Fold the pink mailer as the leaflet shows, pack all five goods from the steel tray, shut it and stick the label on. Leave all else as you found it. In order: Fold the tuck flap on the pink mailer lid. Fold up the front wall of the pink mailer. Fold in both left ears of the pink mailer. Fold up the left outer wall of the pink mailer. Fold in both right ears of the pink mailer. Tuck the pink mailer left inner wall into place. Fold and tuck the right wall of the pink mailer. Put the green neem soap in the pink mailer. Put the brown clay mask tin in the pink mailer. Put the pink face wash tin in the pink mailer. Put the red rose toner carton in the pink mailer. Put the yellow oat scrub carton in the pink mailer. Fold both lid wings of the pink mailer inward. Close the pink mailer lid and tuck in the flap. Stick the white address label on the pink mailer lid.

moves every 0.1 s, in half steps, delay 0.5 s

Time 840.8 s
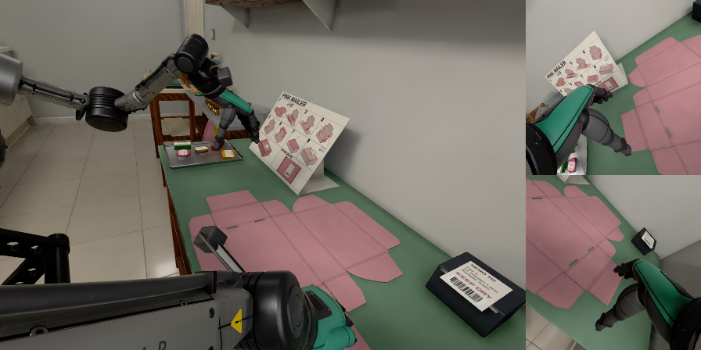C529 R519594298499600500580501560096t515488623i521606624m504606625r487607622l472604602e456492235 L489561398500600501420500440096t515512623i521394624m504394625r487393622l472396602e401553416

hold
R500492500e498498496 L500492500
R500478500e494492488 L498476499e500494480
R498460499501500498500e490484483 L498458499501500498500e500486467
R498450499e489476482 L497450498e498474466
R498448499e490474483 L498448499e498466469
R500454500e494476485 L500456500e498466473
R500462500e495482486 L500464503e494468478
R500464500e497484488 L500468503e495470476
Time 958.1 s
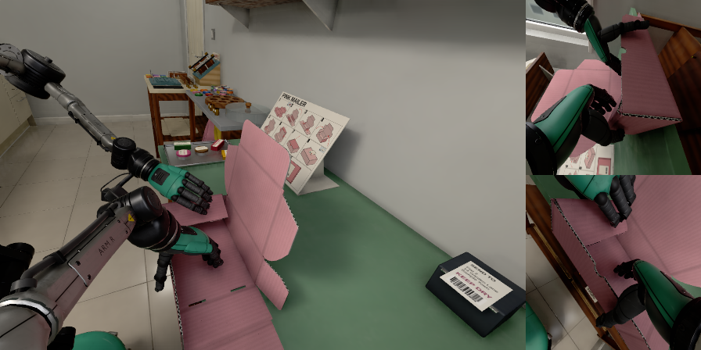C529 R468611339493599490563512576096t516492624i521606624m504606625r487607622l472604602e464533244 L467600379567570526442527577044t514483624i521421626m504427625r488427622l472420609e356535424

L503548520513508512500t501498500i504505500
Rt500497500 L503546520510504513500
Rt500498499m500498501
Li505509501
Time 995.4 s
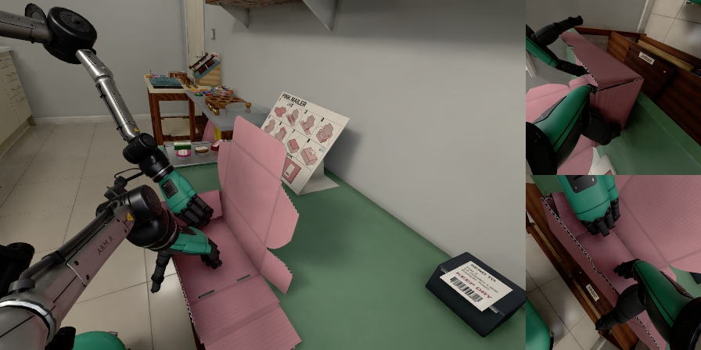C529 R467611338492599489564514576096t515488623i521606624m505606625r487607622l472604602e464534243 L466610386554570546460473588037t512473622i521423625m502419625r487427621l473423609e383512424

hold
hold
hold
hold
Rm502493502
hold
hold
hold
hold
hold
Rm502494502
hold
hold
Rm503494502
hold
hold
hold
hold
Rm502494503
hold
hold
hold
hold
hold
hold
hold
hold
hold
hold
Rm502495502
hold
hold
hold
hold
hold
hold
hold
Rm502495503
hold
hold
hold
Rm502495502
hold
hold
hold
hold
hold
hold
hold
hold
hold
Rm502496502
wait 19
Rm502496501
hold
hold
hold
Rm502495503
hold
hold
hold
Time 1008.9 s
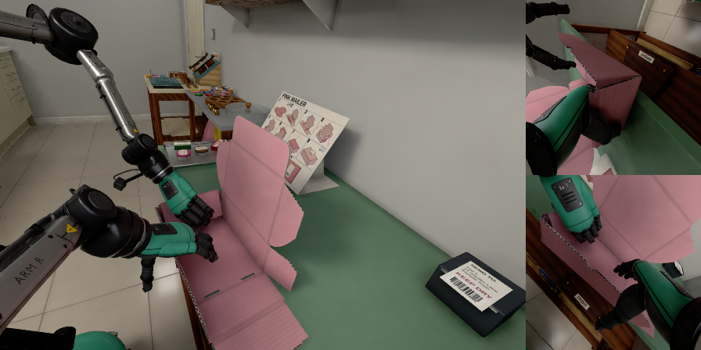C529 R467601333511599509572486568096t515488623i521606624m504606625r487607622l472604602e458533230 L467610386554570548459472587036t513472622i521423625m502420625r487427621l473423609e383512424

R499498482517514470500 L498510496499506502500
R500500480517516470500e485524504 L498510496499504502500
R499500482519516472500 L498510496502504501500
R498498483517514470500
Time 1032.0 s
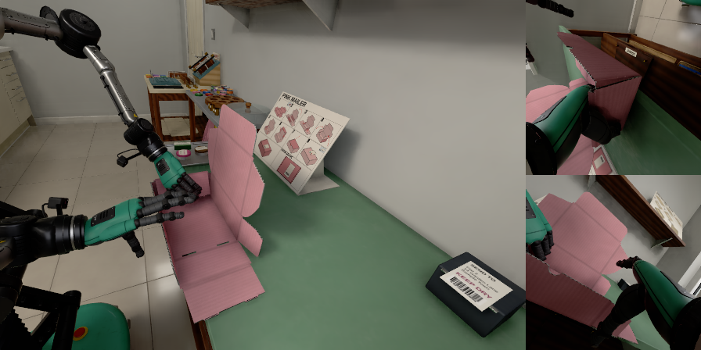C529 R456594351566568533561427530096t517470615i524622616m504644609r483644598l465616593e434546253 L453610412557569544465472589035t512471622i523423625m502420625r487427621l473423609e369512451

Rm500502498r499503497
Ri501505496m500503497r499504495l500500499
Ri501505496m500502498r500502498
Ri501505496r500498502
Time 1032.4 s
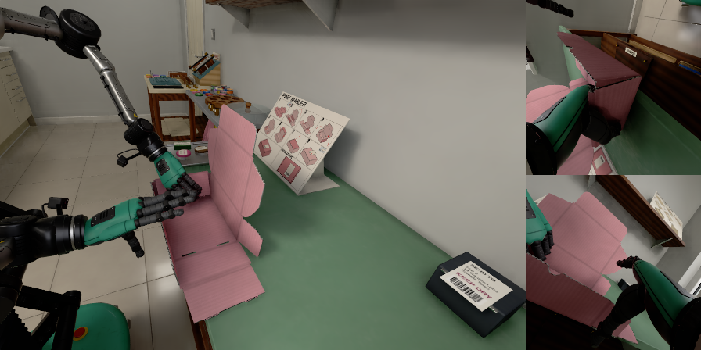C529 R456594351566568533561427530096t517470615i525624615m504649605r483645598l462623586e434546253 L453610412557569544465472589035t512471622i523423625m502420625r487427621l473423609e369512451

R500500500i500505496r500498502
Ri500505496r500498502
Ri500505496
Ri501505496
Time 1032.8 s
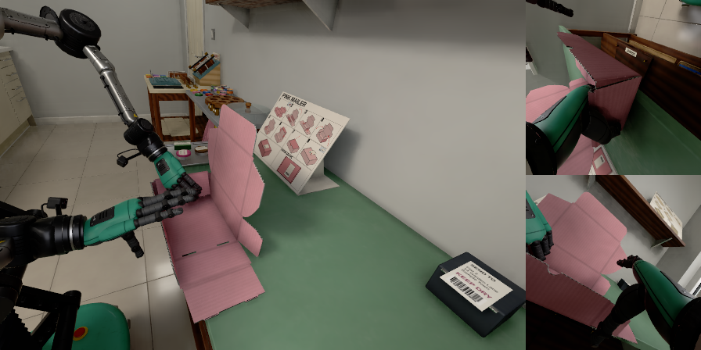C529 R456594351566568533561427530096t517470615i525625614m504652603r482648594l462623585e434546252 L453610412557569544465472589035t512471622i523423625m502420625r487427621l473423609e369512451

Ri501505496 Lt503481494i498513499m501511498
Rt498518508i496478512m500458523r505468522l508485515 L500504500
Rl510482517 L499508502500500500500
Rl508486513 L500512503
Rm500484504r502486506l503495504
Rr501492503l501497502e491506496
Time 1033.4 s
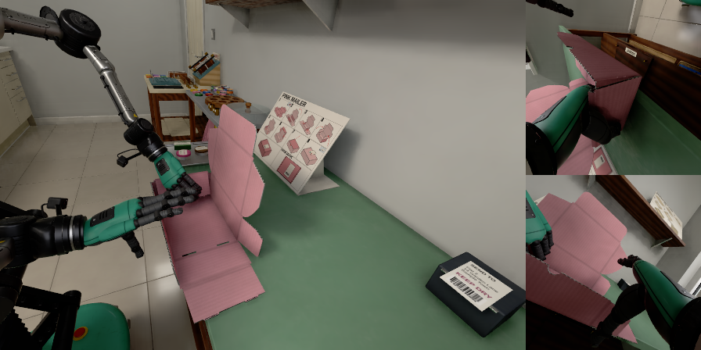C529 R456594351566568533561427530096t517470615i525629611m504654602r482645597l462623584e434546252 L453610412557569544465472589035t513471622i522423625m502420625r487427621l473423609e369512451

Re474516485
Re458524479
R500500500e451526478
Re448526479
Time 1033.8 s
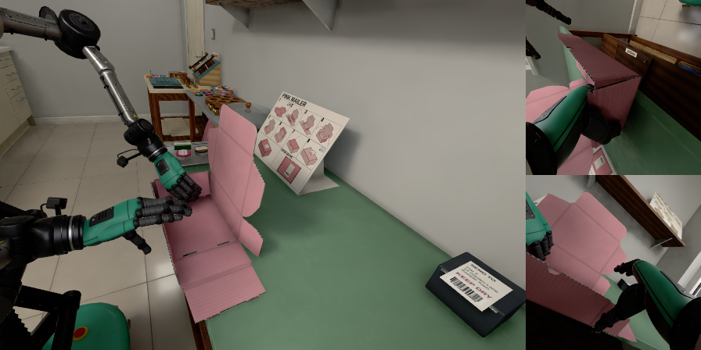C529 R455594351566568533561427530096t515487622i521607624m504612624r487614619l471607600e434546252 L453610412557570543465473590034t512472622i521424625m502421625r487427621l473423609e369512451

Re446526482
Re444526485
R502500501e441524488
R502502501e439524491
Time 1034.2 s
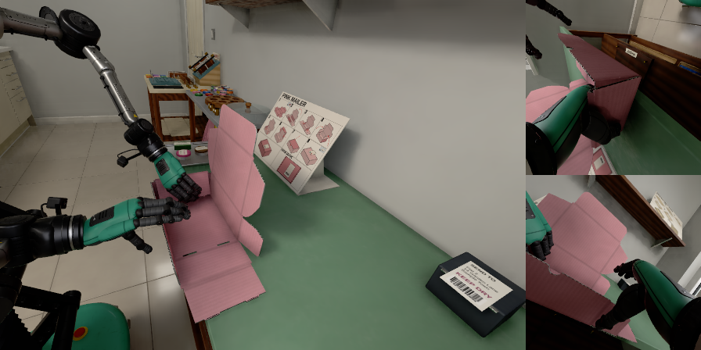C529 R455594351566568532561427530096t515488623i521606624m505606626r488607621l472605602e426550249 L453610412557570543465473590034t512472622i521424625m502421625r487427621l473423609e369512451

Re435524493
R500502500500500500500e430522497
R499500502e427522500
Re425520506
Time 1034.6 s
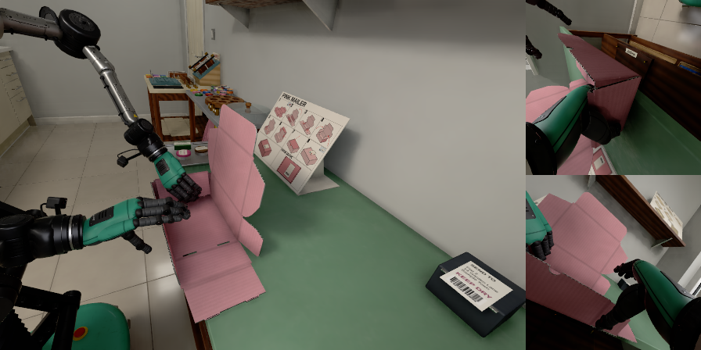C529 R456594351566568532561427530096t515488623i521606624m505606626r488607621l472605602e414556245 L453610412557570543465473590034t512472622i521424625m502421625r487427621l473423609e369512451

Re420520513
Re417516517
Re416514525
R502502501500500500500e416512532
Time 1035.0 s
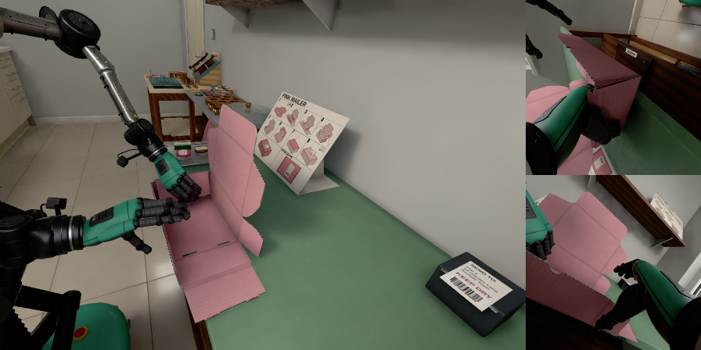C529 R455594351566568532561427530096t515488623i521606624m504606626r488607621l472605602e399561244 L453610412557570543465473590034t512472622i521424625m502421625r487427621l473423609e369512451

Re414508538
R511500488500498500500e426502532
R539498459501496498500e474490495
R564496445501494498500e520490470
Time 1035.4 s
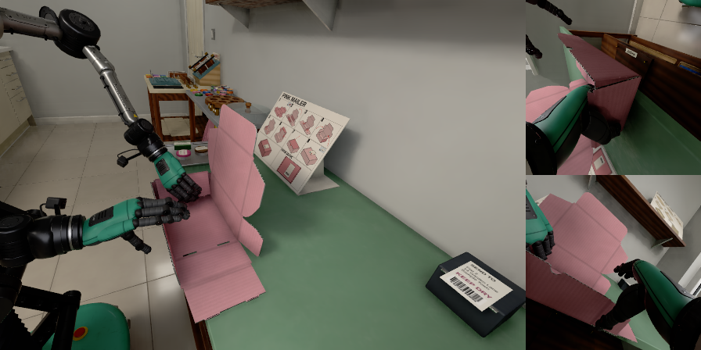C529 R456594351566568532561427530096t515488623i521606624m504606626r488607621l472605602e381564248 L453610412557570543465473590034t512472622i521424625m502421625r487427621l473423609e369512451

R578492466501494498500e544500481
R576490499e551516509
R565488537e555526534
R547490561e555528544
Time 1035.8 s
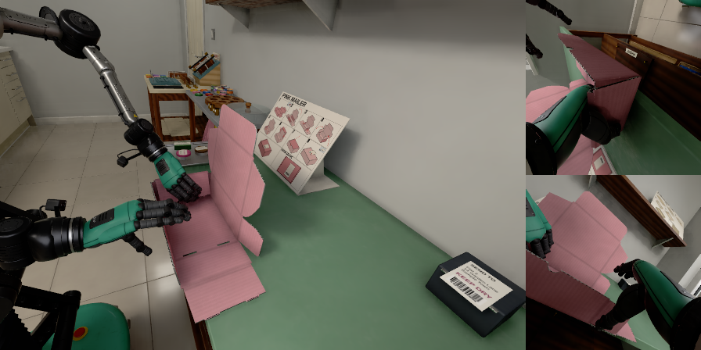C529 R457594349565568533561427531096t515488623i521606624m504606626r488607621l472605602e368565254 L453610412557570543465473590034t512472622i521424625m502421625r487427621l473423609e369512451

R525490566499498502500
R513488552497494508500
R514482518495486516500t502503501
R518480489492480524500
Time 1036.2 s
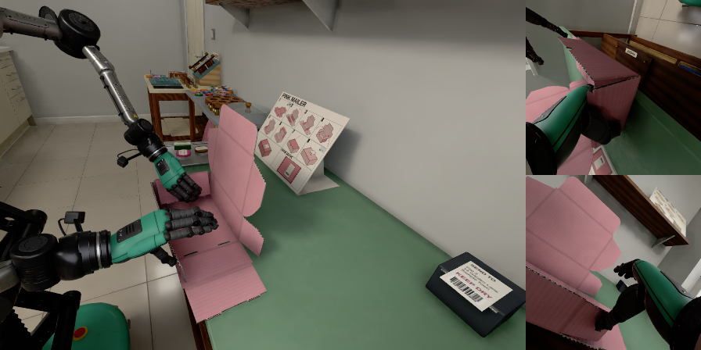C529 R473593344565567536559426532096t515487622i521606624m504606626r488607621l472605602e376565251 L454610412557570543465473590034t512472622i521424625m502421625r487427621l473423609e369512451

R519480474490478527500t502503501
R520482470490476527500t502503501 L499510504
R522486467488476529500t501502501
R523498462487478530500t500499500
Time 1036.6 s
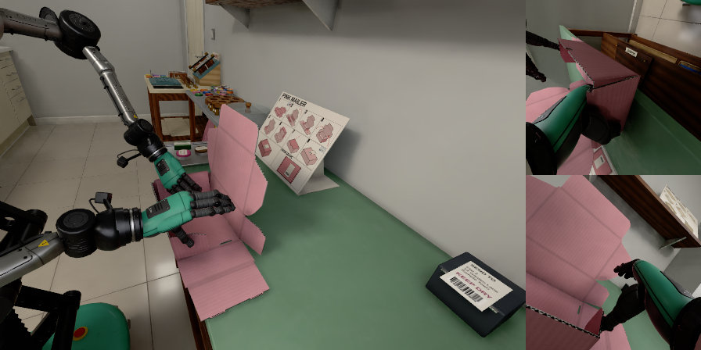C529 R478590356559572537561430537096t514487622i521606624m504606626r488607621l472605602e391568256 L454610412557569544465473590034t512472622i521424625m502422625r487427621l473423609e369512451

R525514456487480530500
R527528450487482530500
R526530452488484529500
R525530454488484526500t499499500
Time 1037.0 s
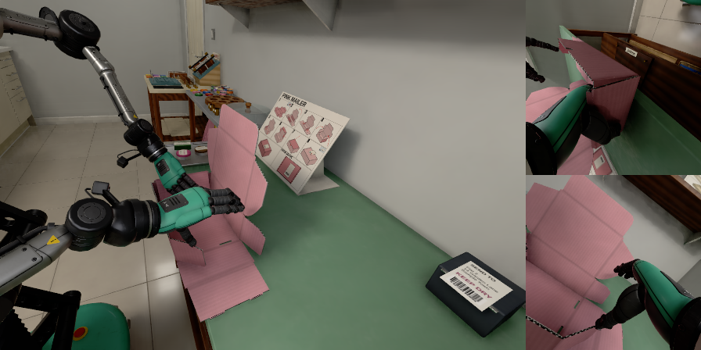C529 R482587350537584539565447554096t516490623i521606624m504606626r488607621l472605602e415551240 L454610412557569544465473590034t512472622i521424625m502422625r487427621l473423609e369512451

R523530457489486524500
R523528460489488524500
R527528470488486523500
R542528491486484522500e527526538
